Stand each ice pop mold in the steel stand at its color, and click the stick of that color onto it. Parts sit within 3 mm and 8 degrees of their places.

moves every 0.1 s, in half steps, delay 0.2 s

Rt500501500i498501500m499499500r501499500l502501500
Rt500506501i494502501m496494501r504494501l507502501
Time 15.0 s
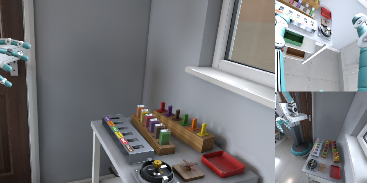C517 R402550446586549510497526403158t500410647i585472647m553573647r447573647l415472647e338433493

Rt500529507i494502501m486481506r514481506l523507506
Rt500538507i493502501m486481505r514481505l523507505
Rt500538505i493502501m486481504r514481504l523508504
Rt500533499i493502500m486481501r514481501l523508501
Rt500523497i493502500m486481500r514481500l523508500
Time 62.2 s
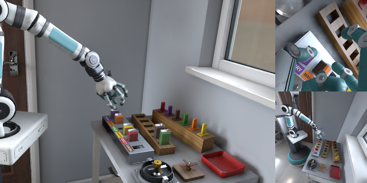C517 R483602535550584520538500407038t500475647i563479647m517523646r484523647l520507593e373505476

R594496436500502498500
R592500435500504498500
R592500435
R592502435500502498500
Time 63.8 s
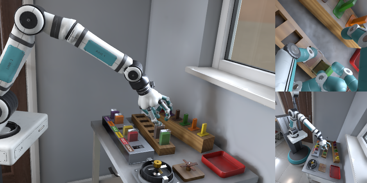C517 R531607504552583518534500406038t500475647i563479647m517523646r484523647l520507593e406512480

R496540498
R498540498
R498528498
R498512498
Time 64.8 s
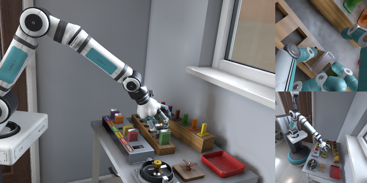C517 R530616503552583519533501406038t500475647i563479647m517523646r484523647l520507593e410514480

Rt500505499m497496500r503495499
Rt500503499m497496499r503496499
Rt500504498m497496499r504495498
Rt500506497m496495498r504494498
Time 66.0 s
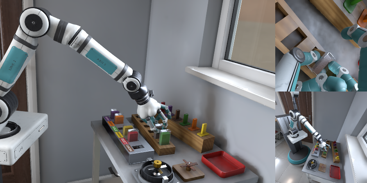C517 R530616503552583519533501406025t500483647i563479647m513518648r487518648l520507593e410514480

R498444498
R496420496
R487408485
R476408470498498498500
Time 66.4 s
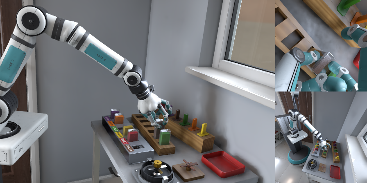C517 R530606503552583519533501406025t500483647i563479647m513518648r487518648l520507593e405512480

R464422451
R453442434498498500500
R446466423498496500500
R440484419
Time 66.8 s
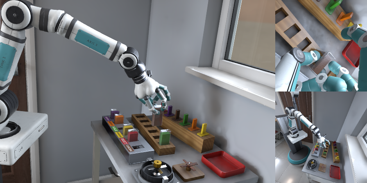C517 R523590494553583518534499406025t500483647i563479647m513518648r487518648l520507593e393508477

R439506417498496500500
R444524421
R457546438498498500500
R469560459
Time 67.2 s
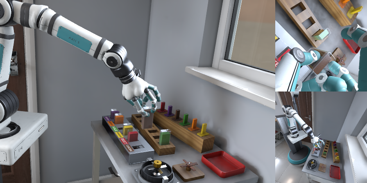C517 R511591477553583519537498407025t500483647i563479647m513518648r487518648l520507593e382506474

R484554479
R493536491
R498516498
R498504500
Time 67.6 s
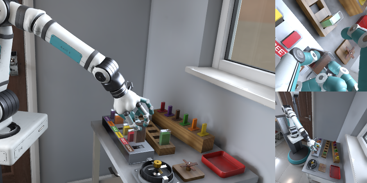C517 R508601471553583519537497407025t500483647i563479647m513518648r487518648l520507593e383506474

hold
hold
R496498498502498500500
R496502500502496500500
R496508500
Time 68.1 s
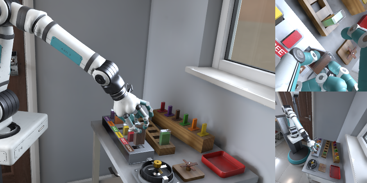C517 R507602472553583519538498407025t500483647i563479647m513518648r487518648l520507593e384506474

R498514498
R498518498
R498524498
R498534500
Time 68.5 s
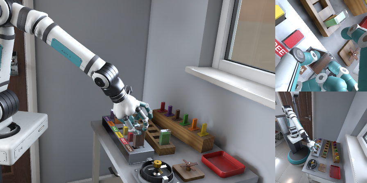C517 R507606472552583520539498408025t500483647i563479647m513518648r487518648l520507593e385506473

R498542500
R498540498
R498532498
R496516498
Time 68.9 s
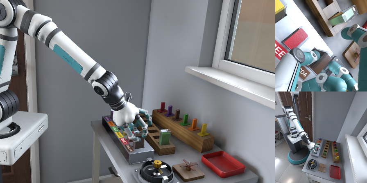C517 R507614472552583520539498408025t500483647i563479647m513518648r487518648l520507593e390507473

R496504500
hold
hold
Rt500495499m502503500r498503500
hold
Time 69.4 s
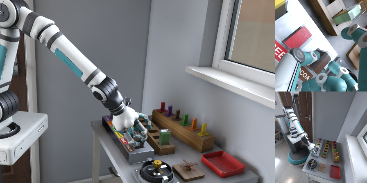C517 R507616472552583520539498408025t500483647i563479647m513518648r487518648l520507593e391507472

Rt500495499m502503500r498503500
R498498498t500494499m503504500r497504500
Rt500495501m502502500r498502500
Rt500498501
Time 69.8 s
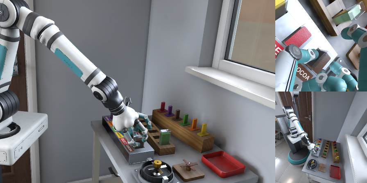C517 R507616472552583520539498408036t500476646i563479647m515522647r485522647l520507593e391507472

hold
Rt500501501
Rt500501500m501500499r500500499
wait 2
R498486500r499501500
R498468500
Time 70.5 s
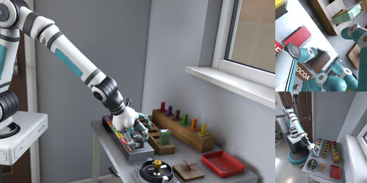C517 R507616472552583520539498408037t500476647i563479647m516523647r484522647l520507593e391507472

R500442500
R508426505
R536440523502502500500
R567466544502504502500
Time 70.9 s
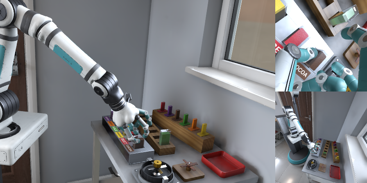C517 R507608472552583520539498408038t500476647i563479647m517523646r483523647l520507593e386506473

R586490555502504502500
R588500557500504500500
R580508553500504500500
R570512546502504500500
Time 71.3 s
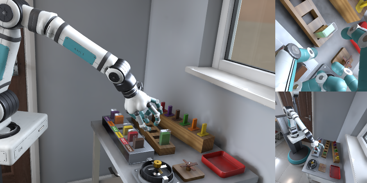C517 R522602481552583519536499407038t500476647i563479647m517523646r483523647l520507593e398509474

R546518530
R521518514500502498500
R504510504
R500502500
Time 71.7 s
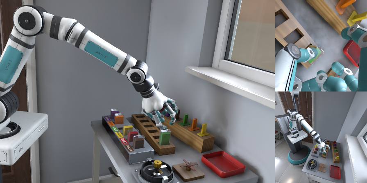C517 R535606490551584518534500406038t500476647i563479647m517523646r483523647l520507593e409513476

hold
hold
R498506496502500500500
R496516496
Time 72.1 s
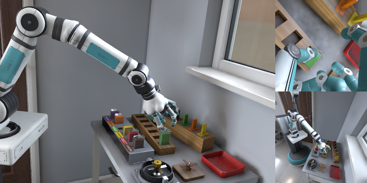C517 R535606490552583518534499406038t500476647i563479647m517523646r483523647l520507593e409513476

R496530496
R498540498
R498538500
R498528500500500500500
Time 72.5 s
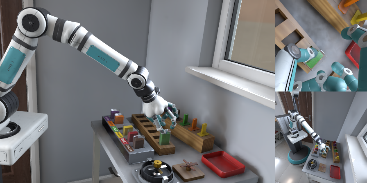C517 R535611490552583519534500406038t500476647i563479647m517523646r483523647l520507593e412514476

R496514498
hold
R498496498
hold
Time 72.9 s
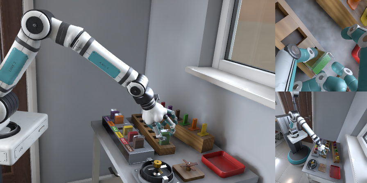C517 R535617490552584519534500406038t500476647i563479647m517523646r483523647l520507593e413515476

Rt500507500m497497501r502497501
hold
Rt500507500
Rm497496500r503495500
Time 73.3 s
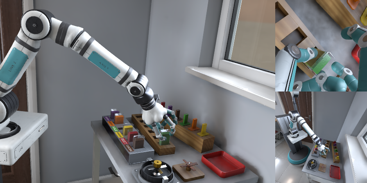C517 R535616490552584519534500406035t500479647i563479647m516522647r484522647l520507593e413515476

Rt500503499m497495499r503495499
Rt500504499m497494499r504494499
Rt500505498m497493498r505493497
Rt500507497m496493497r506493496
